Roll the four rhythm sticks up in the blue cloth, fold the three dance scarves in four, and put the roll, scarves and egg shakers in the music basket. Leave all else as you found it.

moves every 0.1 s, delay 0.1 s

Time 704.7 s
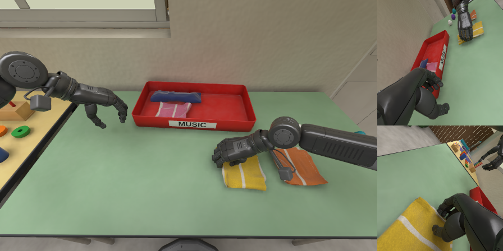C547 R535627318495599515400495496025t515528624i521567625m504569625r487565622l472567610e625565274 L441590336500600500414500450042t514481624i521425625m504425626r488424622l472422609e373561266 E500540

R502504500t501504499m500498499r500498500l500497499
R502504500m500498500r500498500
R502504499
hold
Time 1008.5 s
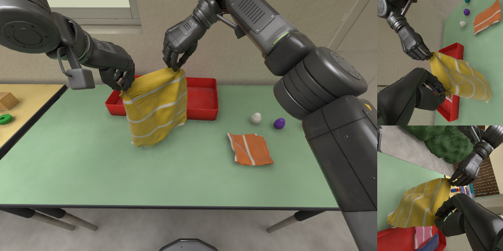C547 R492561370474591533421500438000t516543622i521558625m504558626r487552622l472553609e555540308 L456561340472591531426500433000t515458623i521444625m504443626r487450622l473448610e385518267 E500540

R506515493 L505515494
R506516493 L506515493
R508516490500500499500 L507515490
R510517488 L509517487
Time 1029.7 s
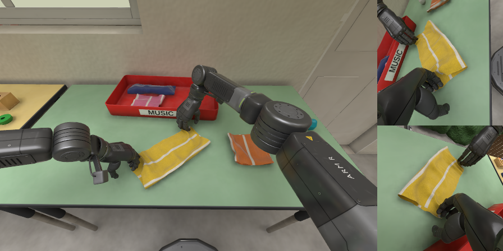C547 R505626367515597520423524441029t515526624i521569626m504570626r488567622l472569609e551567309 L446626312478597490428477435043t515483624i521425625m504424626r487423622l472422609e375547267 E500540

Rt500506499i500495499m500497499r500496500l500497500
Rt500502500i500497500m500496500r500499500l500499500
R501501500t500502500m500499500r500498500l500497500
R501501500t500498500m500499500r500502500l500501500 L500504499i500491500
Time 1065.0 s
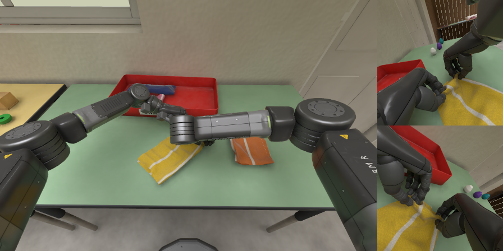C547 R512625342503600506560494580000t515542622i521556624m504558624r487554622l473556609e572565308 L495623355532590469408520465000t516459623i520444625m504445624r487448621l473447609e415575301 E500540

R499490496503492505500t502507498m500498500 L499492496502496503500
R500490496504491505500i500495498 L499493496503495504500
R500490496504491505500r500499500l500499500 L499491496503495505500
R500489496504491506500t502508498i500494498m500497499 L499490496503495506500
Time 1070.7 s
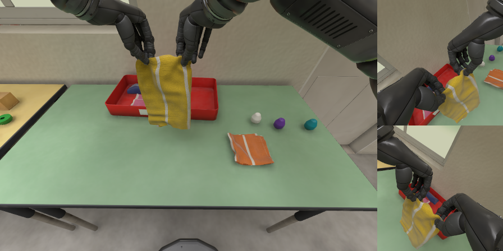C547 R498543342476597508474485596000t516542623i522557625m504557625r487551622l473553609e588532300 L476543343524597504461514409000t515458622i520444625m504445624r487448621l473447609e391520277 E500540

hold
hold
hold
B501500500
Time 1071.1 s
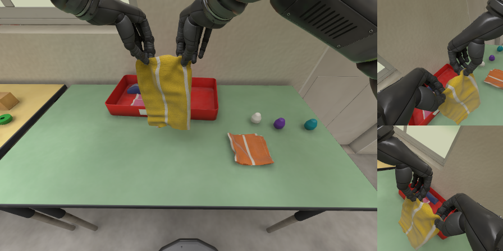C547 R498543342476597508474485596000t516542623i522557625m504557625r487551622l473553609e588532300 L476543343524597504461514409000t515458622i520444625m504445624r487448621l473447609e391520277 E500540

B508504500
B522509500
B534515500
B541517500
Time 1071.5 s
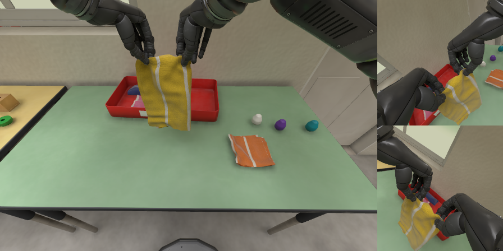C547 R498543342476597509474485595000t516542623i522557625m504557625r487551622l473553609e586532304 L476542344524597505461514409000t515458622i520444625m504445624r487448621l473447609e389520280 E500540

B538516500
B529512500
B514506500
hold
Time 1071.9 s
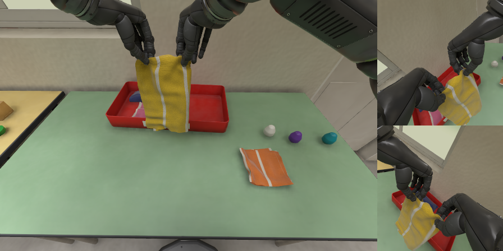C547 R498544342477597508474486596000t516542623i522557625m504557625r487551622l473553609e588532299 L476543343524597504461514409000t515458622i520444625m504445624r487448621l473447609e391519275 E500540

hold
R502500498500500501500
hold
hold
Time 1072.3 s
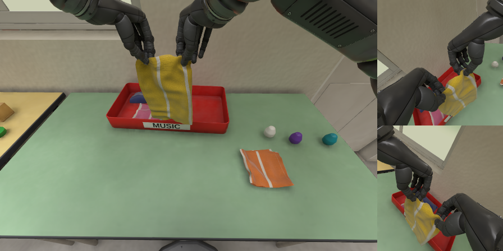C547 R498543342476597509474485595000t516542623i522557625m504557625r487551622l473553609e588532301 L476543343524597505461514409000t515458622i520444625m504445624r487448621l473447609e391520277 E500540

hold
hold
hold
hold
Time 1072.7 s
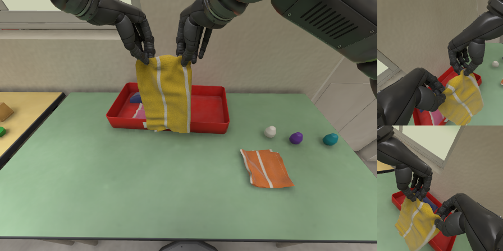C547 R498543342476597508474486596000t516542623i522557625m504557625r487551622l473553609e588532300 L476543343524597504461514409000t515458622i520444625m504445624r487448621l473447609e391520277 E500540

hold
hold
hold
hold
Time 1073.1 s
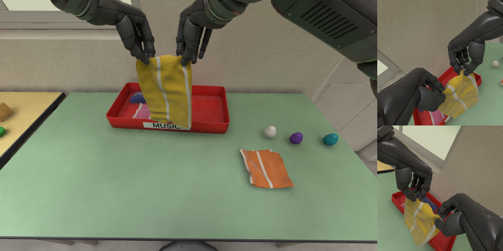C547 R498543342476597508474486596000t516542623i522557625m504557625r487551622l473553609e588532300 L476543343524597504461514409000t515458622i520444625m504445624r487448621l473447609e391520277 E500540

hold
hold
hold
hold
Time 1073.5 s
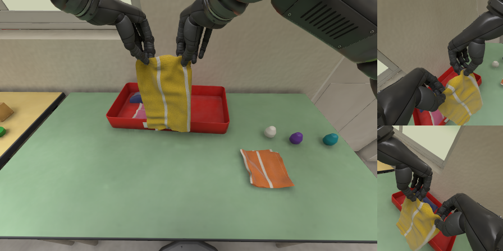C547 R498543342476597508474486596000t516542623i522557625m504557625r487551622l473553609e588532300 L476543343524597504461514409000t515458622i520444625m504445624r487448621l473447609e391520277 E500540

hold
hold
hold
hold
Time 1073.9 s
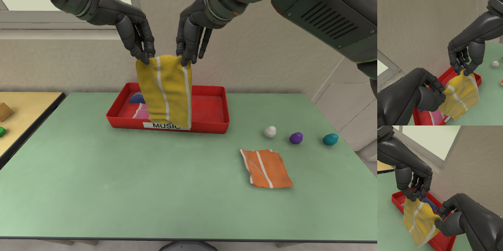C547 R498543342476597508474486596000t516542623i522557625m504557625r487551622l473553609e588532300 L476543343524597504461514409000t515458622i520444625m504445624r487448621l473447609e391520277 E500540

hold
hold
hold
R503501504 L503501504
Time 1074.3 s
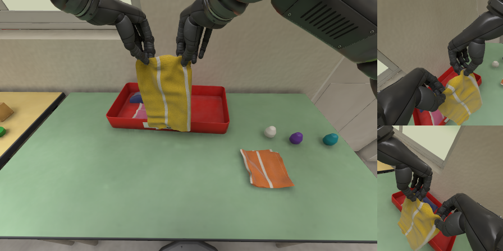C547 R498543342476597508474486596000t516542623i522557625m504557625r487551622l473553609e588532300 L476543343524597504461514409000t515458622i520444625m504445624r487448621l473447609e391520277 E500540

R506501509 L506501509
R509501515 L508501514
R510501517 L509501517
R510501518501500500500 L510501518501500500500
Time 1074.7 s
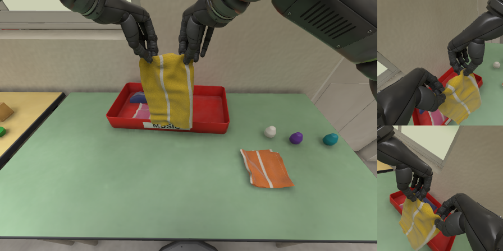C547 R500543346476597508474486596000t516542623i522557625m504557625r487551622l473553609e589533300 L478543348524597504461514409000t515458622i520444625m504445624r487448621l473447609e395519280 E500540

R510501519 L510501519
R510500519 L509502519501500499500
R510501519 L509502518
R508501518501500500500 L507502517
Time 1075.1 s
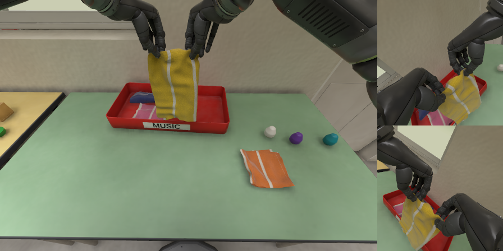C547 R504544353476597509474485595000t516542623i522557625m504557625r487551622l473553609e589535300 L482544355524597505461514409000t515458622i520444625m504445624r487448621l473447609e399520284 E500540

R507502517 L507502517501499500500e512499508
R507503517 L506503517e511499507
R507504517501500500500 L506504517502499500500e511501508
R506505517 L506506517e511503509
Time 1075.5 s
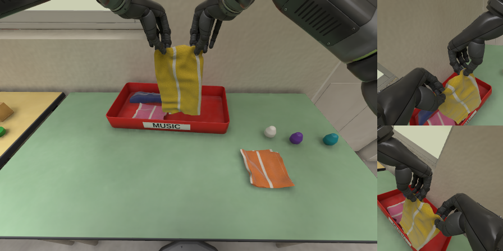C547 R507544361476597509474485595000t516542623i522557625m504557625r487551622l473553609e589536301 L485544362525597506461515409000t515458622i520444625m504445624r487448621l473447609e404520288 E500540

R506507517501499500500 L505507517501499499500
R505508515 L504508515
R504509513501499501500 L503509512
R503509509 L503510508501500500500
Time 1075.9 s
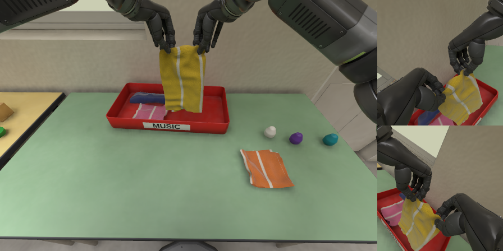C547 R509547368476597510473484595000t516542623i522557625m504557625r487551622l473553609e588539302 L487547370526596507463516409000t515458622i520444625m504445624r487448621l473447609e408522292 E500540

R502510505 L502510505
R501512502 L501512502501499500500
R501513501 L500513501
R501515500e505505499 L500514500
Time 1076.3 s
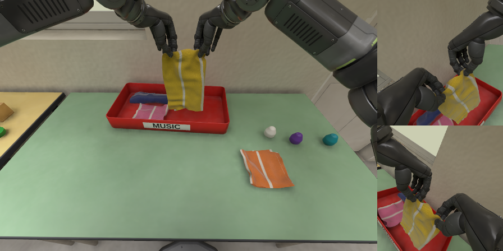C547 R510552371475596510473483595000t516542623i522557625m504557625r487551622l473553609e589542302 L488552372525596508463517409000t515458622i520444625m504445624r487448621l473447609e409524294 E500540

R501516500 L500516500
R501517500 L500518500e499503501
R500519500 L500519500
R500519499 L500518500
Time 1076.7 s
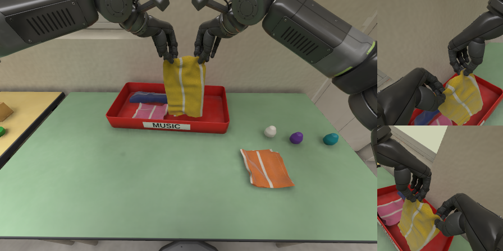C547 R510558372475596510473483595000t516542623i522557625m504557625r487551622l473553609e590545302 L488558373525596508463517409000t515458622i520444625m504445624r487448621l473447609e408526294 E500540

R501517499 L500518499
R501514499 L500514499
R500511499 L500511499
R500507499 L499507499
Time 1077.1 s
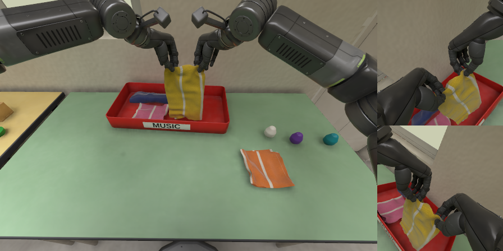C547 R510564372475596510473483595000t516542623i522557625m504557625r487551622l473553609e591548302 L488564373525596508463517409000t515458622i520444625m504445624r487448621l473447609e408528294 E500540

hold
hold
hold
L500500499
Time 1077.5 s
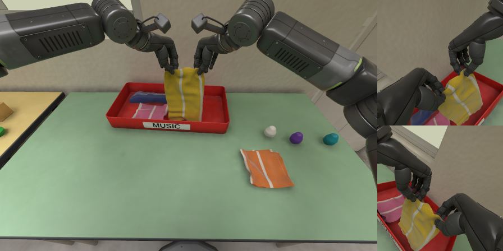C547 R510566372475596510473483595000t516542623i522557625m504557625r487551622l473553609e592549302 L488566373526596508463517409000t515458622i520444625m504445624r487448621l473447609e407529295 E500540

hold
hold
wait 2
R501501500501500500500 L500502500
R501503501 L500503501
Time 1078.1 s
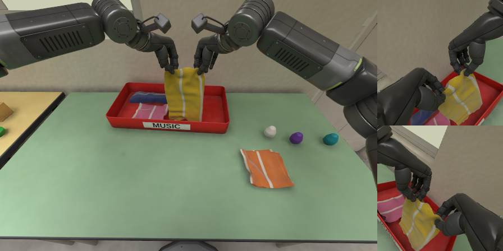C547 R510566372475596510473483595000t516542623i522557625m504557625r487551622l473553609e592549302 L488566373526596508463517409000t515458622i520444625m504445624r487448621l473447609e407529295 E500540

R501505502 L500505502
R501506503 L500505503501500500500
R501506504501500500500 L500507503
R501507505 L500507504501500499500
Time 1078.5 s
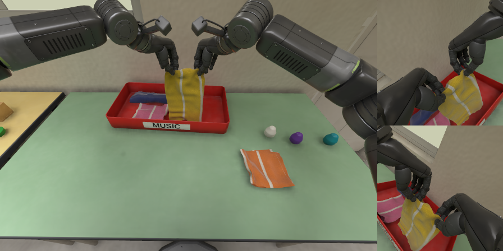C547 R510567373475596511473482595000t516542623i522557625m504557625r487551622l473553609e591549302 L488567374525596508463518409000t515458622i520444625m504445624r487448621l473447609e408529295 E500540

R501507505501500500500 L500507505
R501507505501500500500 L500507505
R501506506 L500507505501500500500
R501507506501500501500 L500507506
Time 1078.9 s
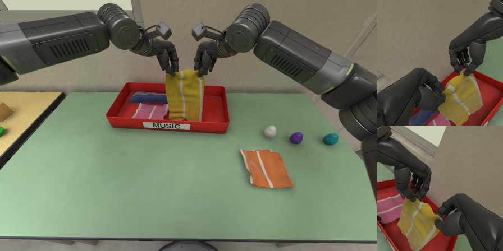C547 R510570375475596512473481594000t516542623i522557625m504557625r487551622l473553609e591551302 L488570376526596509463519409000t515458622i520444625m504445624r487448621l473447609e408531296 E500540

R501507507 L500507507
R501507507501500500500 L500507508501500500500
R501506508 L500507508
R500507508501500500500 L500507508
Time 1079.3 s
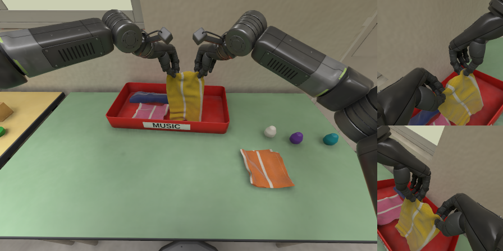C547 R510573379475596513473480594000t516542623i522557625m504557625r487551622l473553609e590553303 L488573380526596510463520409000t515458622i520444625m504445624r487448621l473447609e410534298 E500540

R501507508 L501507508
R501508508501500500500 L501507508501500499500
R501508509 L500508509
R501509509501500501500 L500509510e506506504
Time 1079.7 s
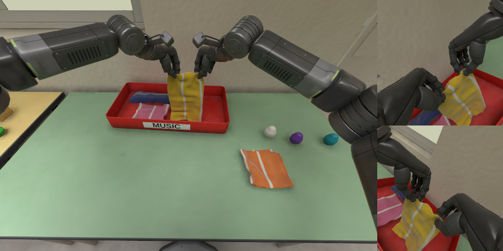C547 R511576382475596514473479594000t516542623i522557625m504557625r487551622l473553609e589554303 L488576383527596511463520409000t515458622i520444625m504445624r487448621l473447609e412536299 E500540

R501508510 L501509510501501500500e507505504
R502508510502501501500 L501509510502501500500e507507505
R501508510 L500509511e507507504
R501510510 L500509511501500499500
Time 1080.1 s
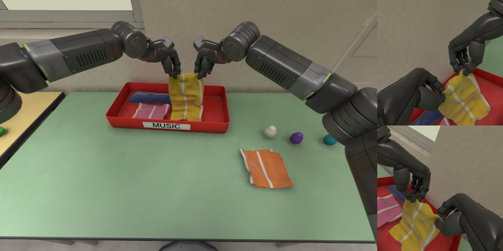C547 R511579387474595515473478594000t516542623i522557625m504557625r487551622l473553609e587556304 L489579388527596512462522410000t515458622i520444625m504445624r487448621l473447609e414539301 E500540

R501510511501500500500 L501509511
R502511511501501500500 L500510511501501500500
R501509511502501500500 L500510511502501500500
R501509510 L500510511
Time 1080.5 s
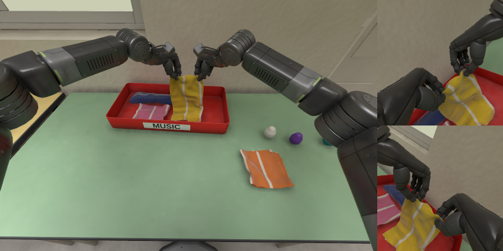C547 R511584392474595516474477594000t516542623i522557625m504557625r487551622l473553609e584559305 L489583393528595512462523410000t515458622i520444625m504445624r487448621l473447609e418543303 E500540

R501510510 L501510511
R501510510501500501500 L501510511501500499500
R501510510502500501500 L501511510
R501510510 L500510510502500499500
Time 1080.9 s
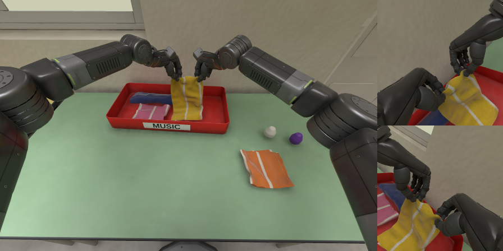C547 R511588397474595518475475593000t516542623i522557625m504557625r487551622l473553609e581562306 L489588398529595513462524411000t515458622i520444625m504445624r487448621l473447609e422548306 E500540

R501510510 L501510510
R501510510501500500500e493502502 L500511510
R502511510502500500500e494502502 L500511509501500500500
R502511509 L501510509
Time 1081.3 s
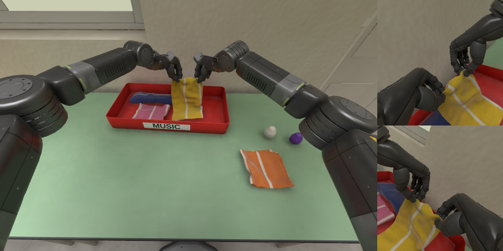C547 R512591401474595519475474593000t516542623i522557625m504557625r487551622l473553609e578562307 L490592402529594515462526411000t515458622i520444625m504445624r487448621l473447609e426551307 E500540

R501510508501500501500 L501509509502499500500
R501509508501500501500 L501510508
R501509509 L500510508501500499500
R501510508501500500500 L500509508
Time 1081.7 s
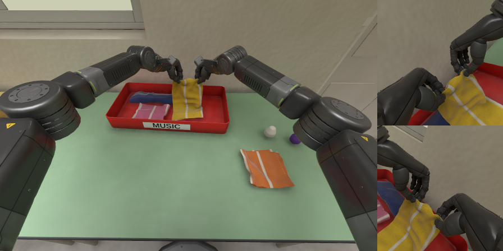C547 R512595405473594521475472593000t516542623i522557625m504557625r487551622l473553609e575564307 L490596406529594516462527411000t515458622i520443625m504445624r487448621l473447609e430555308 E500540

R501510507 L500510508501500500500
R502510507501501500500 L501509507
R501508506 L501509506501500500500
R501507506501500500500 L500508505
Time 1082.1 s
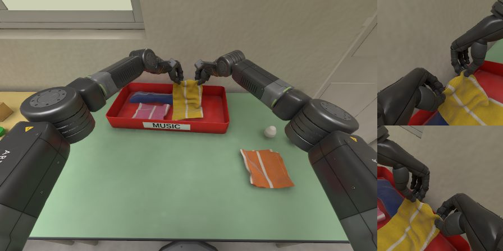C547 R513600409473594522475471593000t516542623i522557625m504557625r487551622l473553609e571566308 L490600410530594517462528412000t515458622i520444625m504445624r487448621l473447609e438560309 E500540

R500506504 L500506504
R500505503501500500500 L500505503501500500500
L500503501
Lm500502499
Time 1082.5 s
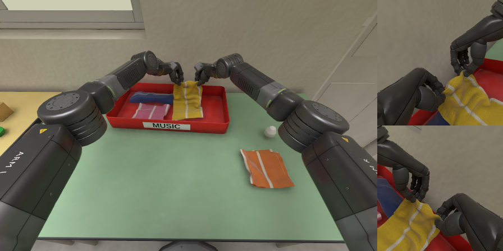C547 R513602411473594522475471592000t516542623i522557625m504557625r487551622l473553609e568567308 L490602412530594517462529412000t515458622i520444625m504445624r487448621l473447609e441561309 E500540

hold
hold
hold
hold
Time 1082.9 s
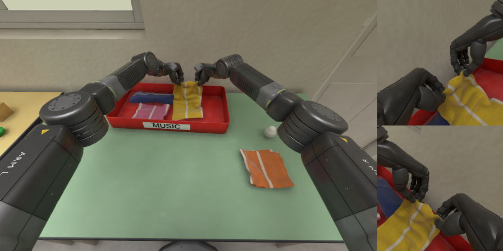C547 R513602411473594523475470592000t516542623i522557625m504557625r487551622l473553609e568567308 L490602412530594518462529412000t515458622i520444625m504445624r487448621l473447609e442562309 E500540

hold
L499499498
hold
L499499499
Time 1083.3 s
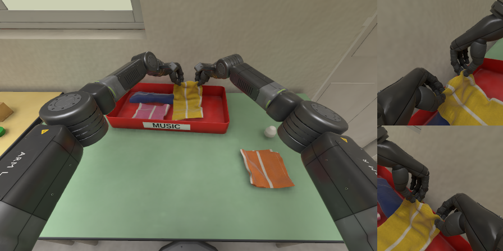C547 R513602411473594523475471592000t516542623i522557625m504557625r487551622l473553609e568567308 L490602412530594518462529412000t515458622i520444625m504445624r487448621l473447609e441562309 E500540

hold
hold
hold
R500497497 L500497497
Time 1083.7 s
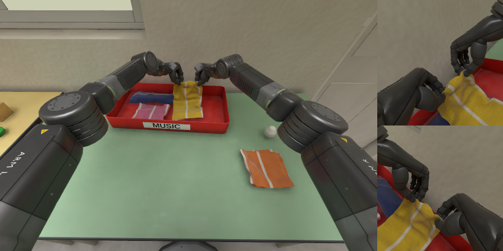C547 R513602411473594523475471592000t516542623i522557625m504557625r487551622l473553609e568567308 L490602412530594518462529412000t515458622i520443625m504445624r487448621l473447609e441561309 E500540

R500495495 L499495495500499500500
R500492493 L498492493
R499491492499500500500 L499491492499500500500
R499489491 L499490491
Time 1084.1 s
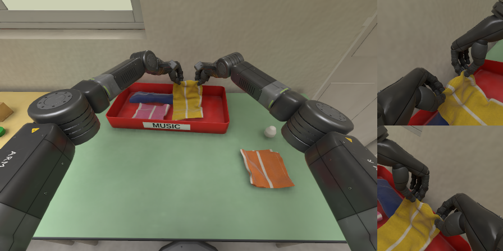C547 R512600409473594522475471592000t516542623i522557625m504557625r487551622l473553609e571566308 L490599410530594518463529412000t515458622i520444625m504445624r487448621l473447609e436559309 E500540

R499488490 L498489490
R499488489 L498488489e483486497
R498488488499500500500 L498488488499499500500
R499488488 L498488488
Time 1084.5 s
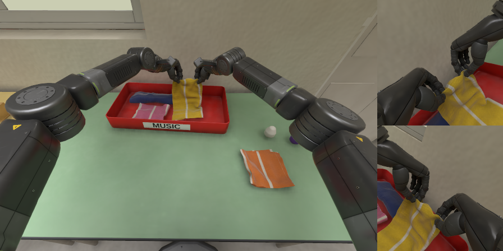C547 R512596405473594522475471593000t516542623i522557625m504557625r487551622l473553609e574565307 L490595407530594517463528412000t515458622i520444625m504445624r487448621l473447609e431556308 E500540

R498488488498500500500 L498489487498500501500
R498488488 L498488487
R499487487 L499487487
R499487486499499500500 L498487487499500500500
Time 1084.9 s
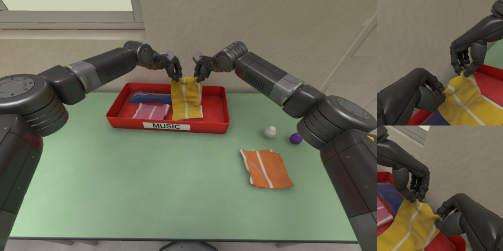C547 R511591401473594520476473593000t516542623i522557625m504557625r487551622l473553609e578563307 L489591402529594516463526411000t515458622i520444625m504445624r487448621l473447609e426551307 E500540

R499487486e508491499 L499487487
R499487487499500500500e507491499 L498488487499500500500
R499488487499500500500e507491499 L498488486499500501500
R499488488498500499500 L498489487498500501500
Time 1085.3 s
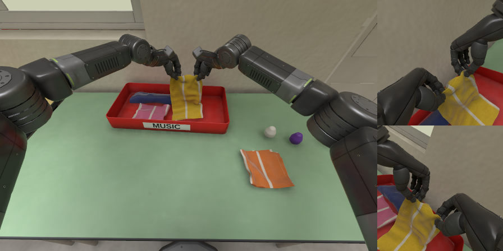C547 R511585396473594519475474593000t516542623i522557625m504557625r487551622l473553609e581560306 L488586398529595515463525411000t515458622i520444625m504445624r487448621l473447609e421546305 E500540

R499489488 L499489487498500500500
R498488488499499499500 L498490488
R498489488499499499500 L498489488499500499500
R498488488499499499500 L499489488499500499500
